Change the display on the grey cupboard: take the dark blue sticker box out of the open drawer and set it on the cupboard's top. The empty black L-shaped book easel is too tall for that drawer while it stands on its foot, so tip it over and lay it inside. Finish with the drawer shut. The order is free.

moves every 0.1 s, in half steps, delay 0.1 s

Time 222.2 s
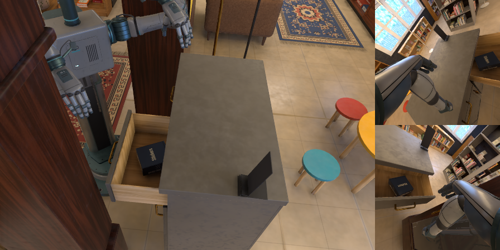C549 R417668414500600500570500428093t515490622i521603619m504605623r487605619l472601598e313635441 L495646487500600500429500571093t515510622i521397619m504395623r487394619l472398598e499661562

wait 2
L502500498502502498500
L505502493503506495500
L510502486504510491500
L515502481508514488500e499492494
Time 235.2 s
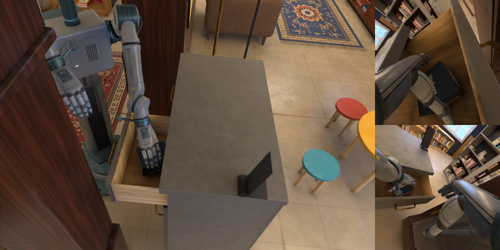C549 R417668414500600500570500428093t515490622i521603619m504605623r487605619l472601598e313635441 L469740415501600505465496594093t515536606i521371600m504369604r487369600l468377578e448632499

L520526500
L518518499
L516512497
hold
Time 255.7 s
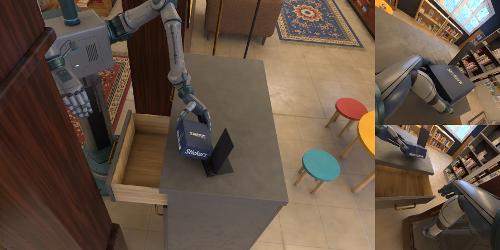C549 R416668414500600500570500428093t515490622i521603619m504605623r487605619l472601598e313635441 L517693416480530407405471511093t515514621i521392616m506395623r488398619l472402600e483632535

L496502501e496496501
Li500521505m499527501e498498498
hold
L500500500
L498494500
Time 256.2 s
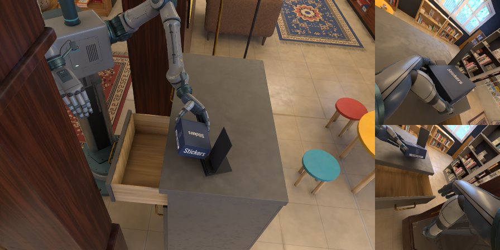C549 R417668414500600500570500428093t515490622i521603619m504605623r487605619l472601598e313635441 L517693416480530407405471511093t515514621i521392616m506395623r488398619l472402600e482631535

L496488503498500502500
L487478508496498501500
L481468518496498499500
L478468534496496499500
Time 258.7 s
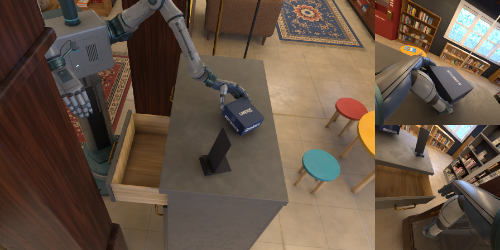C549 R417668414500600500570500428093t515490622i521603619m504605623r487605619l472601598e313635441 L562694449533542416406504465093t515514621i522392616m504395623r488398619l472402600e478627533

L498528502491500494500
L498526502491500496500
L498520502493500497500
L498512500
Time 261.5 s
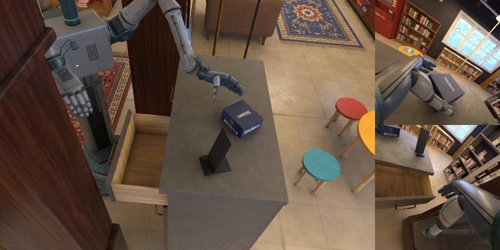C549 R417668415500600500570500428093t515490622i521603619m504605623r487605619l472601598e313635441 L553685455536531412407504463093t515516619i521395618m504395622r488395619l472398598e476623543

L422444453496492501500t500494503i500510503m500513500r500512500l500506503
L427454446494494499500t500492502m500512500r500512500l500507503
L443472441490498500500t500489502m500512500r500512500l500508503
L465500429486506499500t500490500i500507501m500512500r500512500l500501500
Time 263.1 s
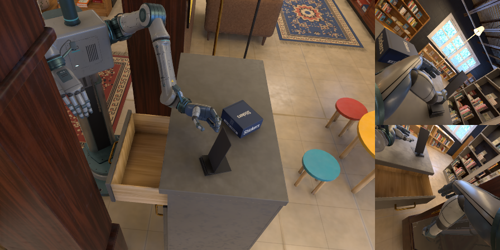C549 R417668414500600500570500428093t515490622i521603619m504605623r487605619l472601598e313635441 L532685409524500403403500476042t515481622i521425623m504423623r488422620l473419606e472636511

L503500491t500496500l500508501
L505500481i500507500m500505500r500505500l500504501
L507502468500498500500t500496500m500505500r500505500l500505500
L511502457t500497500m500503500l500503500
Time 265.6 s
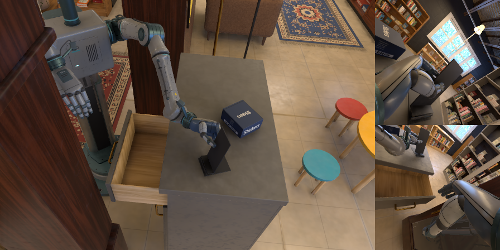C549 R417668414500600500570500428093t515490622i521603619m504605623r487605619l472601598e313635441 L537685391526500403403500474006t516462622i521437623m504446623r488448620l473443607e471651500

Lt500496500
Lt500499500i500501500m500501500r500499500l500499500
Lt502486493i500509498m500506498
Lt504472484i499518495m501510496
Lt506464475i499522492m501513493
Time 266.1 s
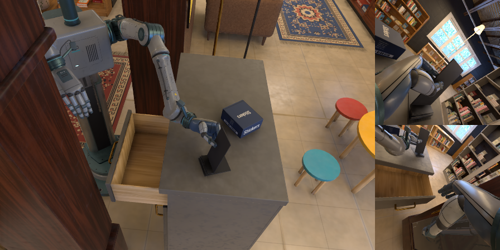C549 R417668414500600500570500428093t515490622i521603619m504605623r487605619l472601598e313635441 L537685391526500403403500474000t515457621i521441622m504445623r488447620l473445607e471651500

Lt505467478m501514493
Lt505466477i500520492m501516492r500502500l500502500
Lt505467478
hold
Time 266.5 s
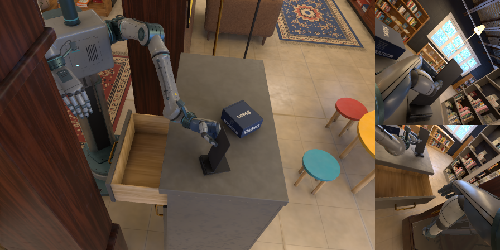C549 R417668414500600500570500428093t515490622i521603619m504605623r487605619l472601598e313635441 L537685391526500403403500474000t515455620i517443621m502446623r488447620l473446607e471651500

L500502498r501507497
Lr501505497
L498496500
L496486503
L491468506
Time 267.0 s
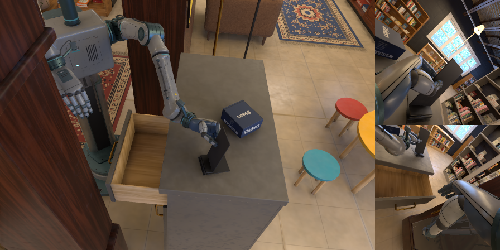C549 R417668414500600500570500428093t515490622i521603619m504605623r487605619l472601598e313635441 L536685391526500403403500474000t515455620i517443621m501447623r488449619l473447607e471650500

L486450511504502499500
L477446518510502500500t505467478i503522491r499500500
L467454522518504501500
L460468523527506501500
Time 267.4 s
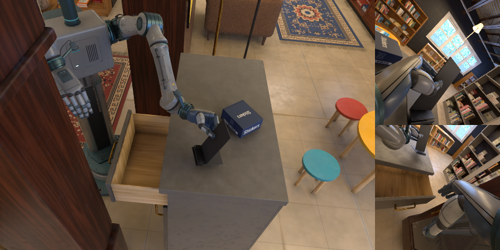C549 R417668414500600500570500428093t515490622i521603619m504605623r487605619l472601598e313635441 L532676394525505403403501475000t516455620i519442622m502448623r488451618l473447607e470642504

L454478525533508502500t502467478i499520492e468436534
L449482523537510502500e461438533
L447484524537510502500e459444530
L449484523537510502500t501469479i502522491r501503499
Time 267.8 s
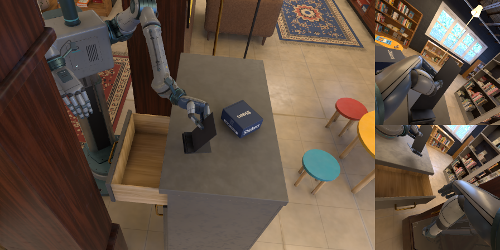C549 R417668414500600500570500428093t515490622i521603619m504605623r487605619l472601598e313635441 L522672399518529406402506482000t516455620i517442622m502448623r487451618l473447607e463628512

L447484524537510502500
L449484521537508502500
L449484521539508501500t500469480m504515492
L449488521539510501500
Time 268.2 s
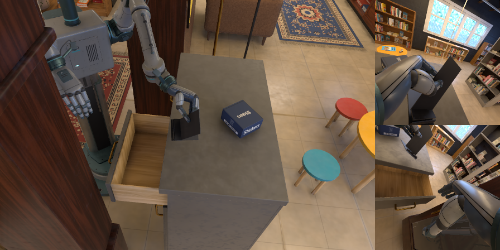C549 R417668414500600500570500428093t515490622i521603619m504605623r487605619l472601598e313635441 L511669404512554417401508491000t517455620i520441622m502448623r488452618l473447607e453618517

L447496524537510502500
L443506524537510504500
L441518525537510504500
L439524525539510501500
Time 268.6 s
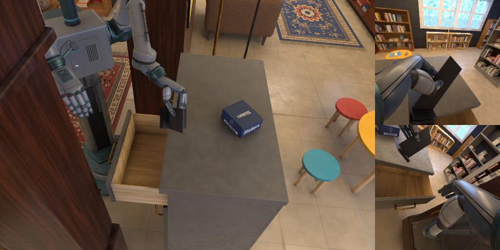C549 R417668414500600500570500428093t515490622i521603619m504605623r487605619l472601598e313635441 L498670410506575434400508500000t517455620i520442622m503448623r488452618l473447607e451614523

L437526525539508501500
L436528526539508501500t498469480m503515491r501503499
L437528525537510502500
L437528525537510502500
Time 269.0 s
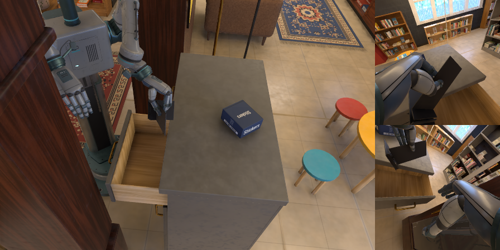C549 R417668414500600500570500428093t515490622i521603619m504605623r487605619l472601598e313635441 L485677417502590457401506509000t517455620i520442622m502448623r488452618l473447607e449613524

L441526525537508502500
L451522519531506503500
L466516512521506502500
L481510507512504500500t497469480m503516490
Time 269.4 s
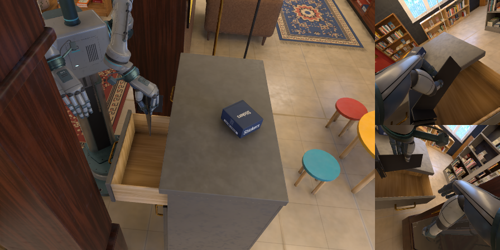C549 R416668414500600500570500428093t515490622i521603619m504605623r487605619l472601598e313635441 L473682422499598479401502516000t517455620i520442622m502448623r488452618l473447607e445613521

L492504503
L498500500502500502500
Lt496470481m502515491
hold
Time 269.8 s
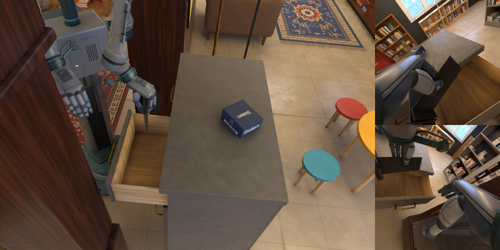C549 R417668414500600500570500428093t515490622i521603619m504605623r487605619l472601598e313635441 L471683423498598483401501517000t517455620i520442622m504448623r488452618l473447607e445613520

L502508502
L502522502502500498500e492502491
L500544500506502497500e491508481
L500570498508504497500
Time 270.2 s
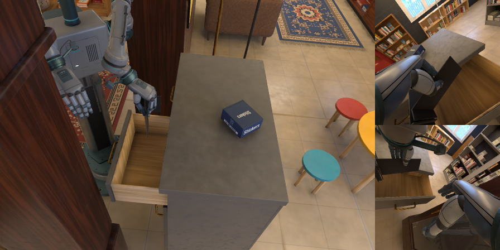C549 R417668414500600500570500428093t515490622i521603619m504605623r487605619l472601598e313635441 L471685423499599483401502517000t517455620i520442622m503448623r488452618l473447607e444614520

L500592500509504494500
L502602502509504494500
L500602502509504494500e494532454
L500598500508504497500e492534455
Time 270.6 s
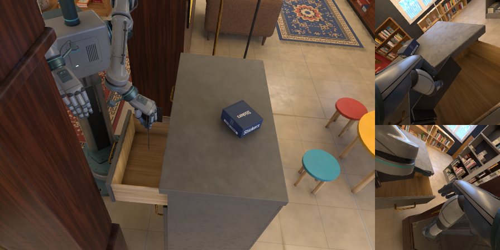C549 R417668414500600500570500428093t515490622i521603619m504605623r487605619l472601598e313635441 L472707423502600490402504520000t517455620i520442622m503448623r488452618l473447607e444618512

L500592500504502497500t495470481m502516490r500503498
L502582500
L508572501
L510562500i500521492m501515491e518532474
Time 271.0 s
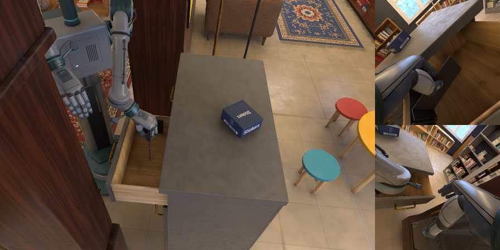C549 R417668414500600500570500428093t515490622i521603619m504605623r487605619l472601598e313635441 L472726423504600493403505522000t517456621i520442622m504448623r488453617l473447607e443626503

L510552500e523530482
L506542501
L502534502500502500500
L500528500i499519492
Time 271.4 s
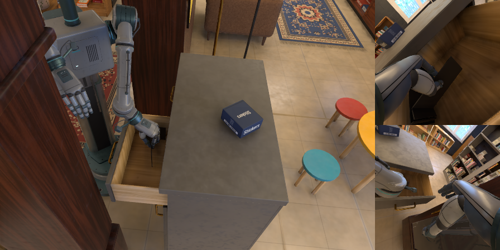C549 R417668414500600500570500428093t515490622i521603619m504605623r487605619l472601598e313635441 L474737423504600493403505522000t517456621i521442622m504448623r488452618l473447607e447633498

L500522500
L500516500
L500510502i497518493r501502499
hold
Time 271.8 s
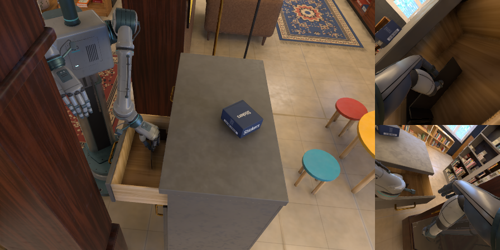C549 R416668414500600500570500428093t515490622i521603619m504605623r487605619l472601598e313635441 L474741423504600493403505522000t517456621i524442622m504448623r488452617l473447607e447635496

L500508500
hold
Li498519493
Lt496484492i499510497m501508496r500501499
Lt499500500i499500500m500501500r500501500
Lt500502500i499498500m500498500r500498500l500498500
Lt499504500i500495501m500496500r500496500l500495501
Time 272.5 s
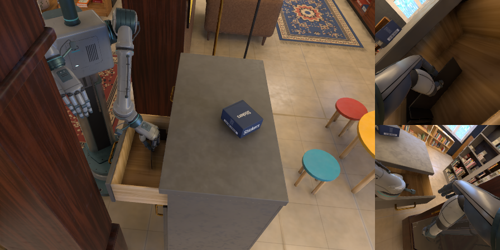C549 R416668414500600500570500428093t515490622i521603619m504605623r487605619l472601598e313635441 L474741423504600493403505523000t517456621i523442622m504448623r488452617l473447607e447635496

Lt499513500i501486501m500489499r499488501l499486501
Lt498520500i500482500m500484499r500479502l499485501
Lt498516501i499489500r500483501l500490500
Lt499509500i499498499m500491500r500488501l501493500
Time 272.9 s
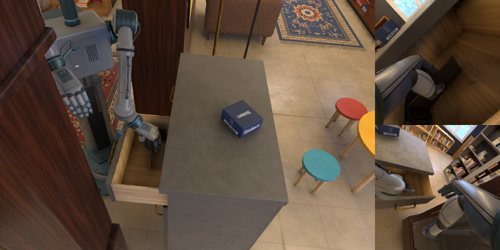C549 R417668414500600500570500428093t515490622i521603619m504605623r487605619l472601598e313635441 L474742423504600493403505522020t516468621i522429623m504437623r488441619l472435608e447636496

L500500500t500502500i499505500l500495500
Lm500499501
hold
Ll500499500
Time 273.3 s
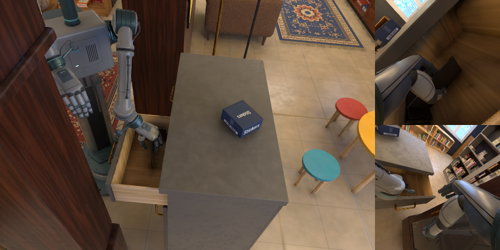C549 R417668414500600500570500428093t515490622i521603619m504605623r487605619l472601598e313635441 L474742423504600493403505522033t515476621i521428623m504429623r488429620l473428608e447636496

L500496500
L498486500
L496470501
L492452501
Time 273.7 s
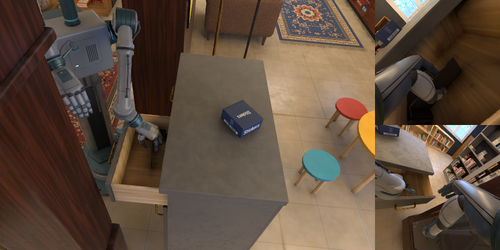C549 R417668414500600500570500428093t515490622i521603619m504605623r487605619l472601598e313635441 L474740423504600493403505522032t515476621i521429623m504429623r488429620l473427608e447635496

L488434502500506500500
L486420500498514502500
L486414502497520505500e508448554
L486412502497524505500
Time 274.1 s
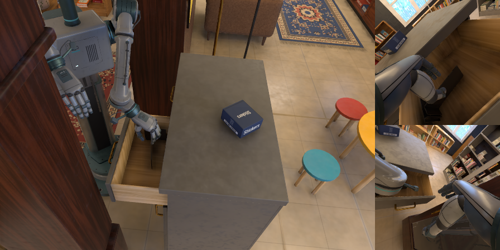C549 R416668414500600500570500428093t515490622i521603619m504605623r487605619l472601598e313635441 L471725423502600491404505529032t515476621i521429623m504429623r488429620l473427608e447627503

L488424500497524505500
L492446499499518504500
L496472501
L500490500500502502500
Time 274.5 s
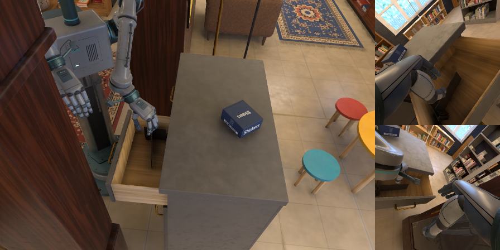C549 R417668414500600500570500428093t515490622i521603619m504605623r487605619l472601598e313635441 L469710424498599490410503543032t515476621i521429623m504429623r488429620l473427608e451619514

L500498498
hold
hold
L484498501498504500500
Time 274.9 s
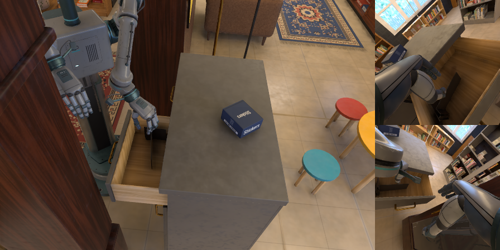C549 R417668414500600500570500428093t515490622i521603619m504605623r487605619l472601598e313635441 L469710424497599490410502543032t515476621i521429623m504429623r488429620l473427608e451619515

L466496502498510502500
L440494505498518502500
L418492507497524505500
L402490507495528507500e483484519
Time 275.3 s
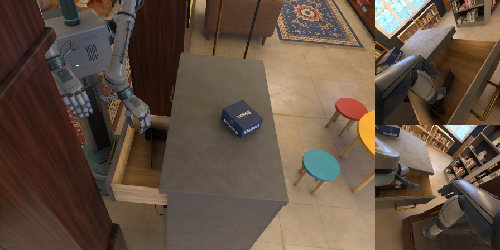C549 R417668414500600500570500428093t515490622i521603619m504605623r487605619l472601598e313635441 L459709424495599489414502552032t515476621i521429623m504429623r488429620l473427608e450617517

L396488508495530507500
L396488506497530507500
L394488507497530507500
L396490506497530507500
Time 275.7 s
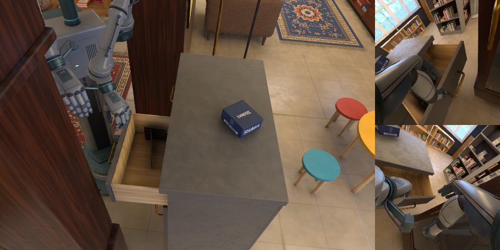C549 R417668414500600500570500428093t515490622i521603619m504605623r487605619l472601598e313635441 L436706426488598487428500569032t515476621i521429623m504429623r488429620l473427608e447614520

L396490506495532507500
L394490507495532507500e486496499
L397492506495530507500
L416506505497524507500
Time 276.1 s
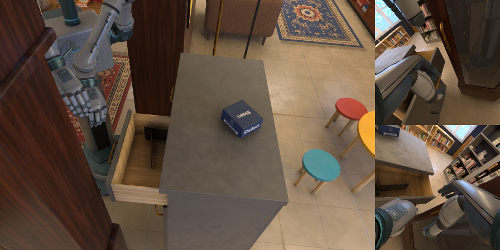C549 R417668414500600500570500428093t515490622i521603619m504605623r487605619l472601598e313635441 L413704428481597488446500584032t515476621i521429623m504429623r488429620l473427608e445613521

L440526503499520504500
L472550501498512502500
L494570501498506502500
L508582501e471518464
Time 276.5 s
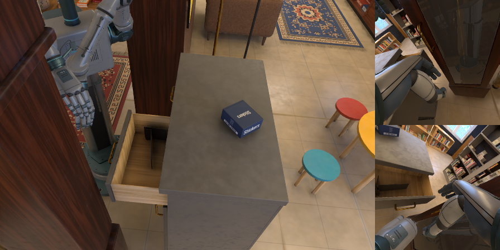C549 R417668414500600500570500428093t515490622i521603619m504605623r487605619l472601598e313635441 L402711428477597489457500590032t515476621i521429623m504429623r488429620l473427608e441615517

L514586500e490530455
L516586499e515542449
L518584499e521548449
L518580499
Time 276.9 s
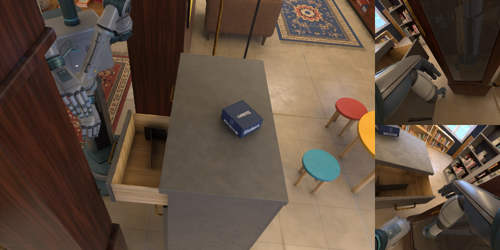C549 R416668414500600500570500428093t515490622i521603619m504605623r487605619l472601598e313635441 L404728428477597489457500590032t515476621i521429623m504429623r488429620l473427608e440621507

L520574498
L526554497
L536536498
L546516498
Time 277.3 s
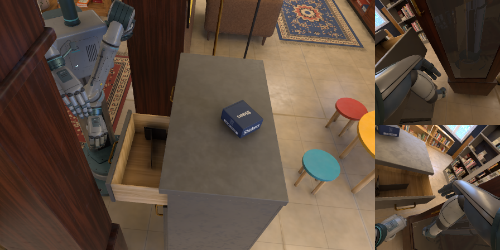C549 R416668414500600500570500428093t515490622i521603619m504605623r487605619l472601598e313635441 L410744427477597489457500590032t515476621i521429623m504429623r488429620l473427608e444631499

L554504496
L562500497
L570498496e533498516
L580500494l499498500e534498518
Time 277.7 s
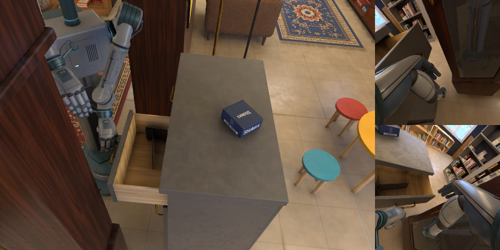C549 R417668414500600500570500428093t515490622i521603619m504605623r487605619l472601598e313635441 L420745427477597489457500590032t515476621i521429623m504429623r488429620l474428608e451632500

L582500491l498498500
L582498491
L582498491l498498500
L580500494l499498500
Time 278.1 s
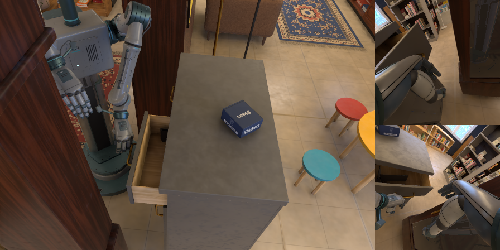C549 R417668414500600500570500428093t515490622i521603619m504605623r487605619l472601598e313635441 L439745425477597489457500590032t515476621i521429623m504429623r488429620l472427608e459632504

L580500494l499498500
L574500493
L566500494l499498500
L552500495
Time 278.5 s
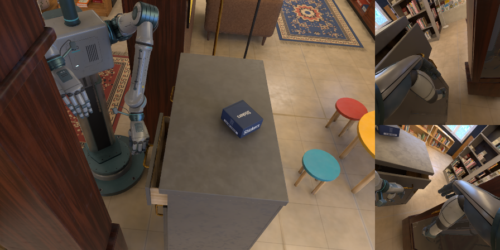C549 R417668414500600500570500428093t515490622i521603619m504605623r487605619l472601598e313635441 L456745424477597489457500590032t515476621i521429623m504429623r488429620l472426608e466634507

L544500496
L536500496
L532500496
L530500497
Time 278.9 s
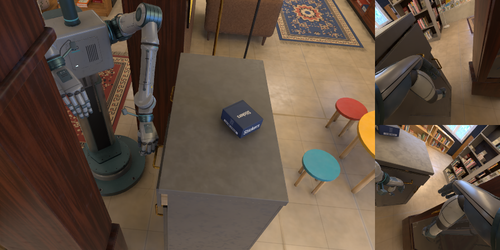C549 R416668414500600500570500428093t515490622i521603619m504605623r487605619l472601598e313635441 L465745423477597489457500590032t515476621i521429623m504429623r488429620l472425608e469636509

L528502499
L520500498
L512500500l500500499
L506500499
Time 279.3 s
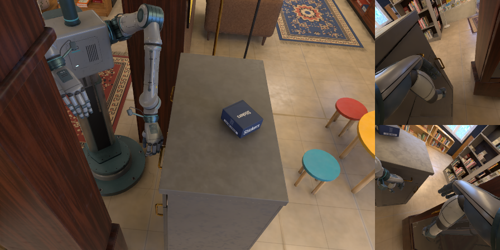C549 R417668414500600500570500428093t515490622i521603619m504605623r487605619l472601598e313635441 L470745423477597489457500590032t515476621i521429623m504429623r488429620l472425608e470636509

L504500499l500500499
Ll498498500
Ll497496500
L502500498t500506501i500493500m500493500r500493500l498495500
L492496499t500518501i500481500m500482500r500481500l498485497
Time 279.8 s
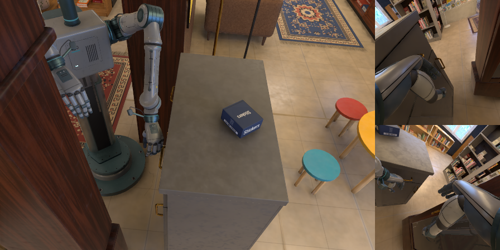C549 R416668414500600500570500428093t515490622i521603619m504605623r487605619l472601598e313635441 L470745423477597489457501590032t515476621i521429623m504429623r488429620l474427607e470636509

L480492502t500527501i500471498m500471500r500473500l499470490
L456482504t500525501i500474496m500473500r500472499
L436474503t500519499m500482499r500482499l500485494
L426470505
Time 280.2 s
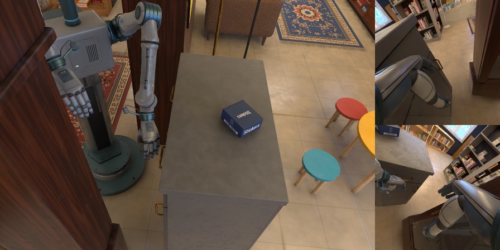C549 R417668414500600500570500428093t515490622i521603619m504605623r487605619l472601598e313635441 L463742423477597489457500590088t515503623i521400620m504399624r488399620l472399599e468634509

L430472506
L448478505
L468488502
L484494501
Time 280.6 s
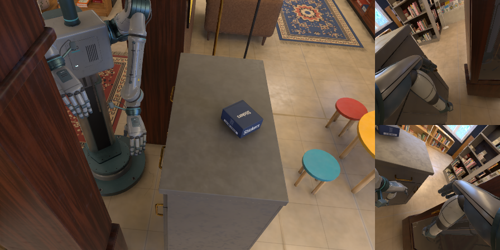C549 R416668414500600500570500428093t515490622i521603619m504605623r487605619l472601598e313635441 L450737424477597488457501590093t515510622i521397619m504395623r488394619l472398598e459627509

hold
L500500500
hold
hold
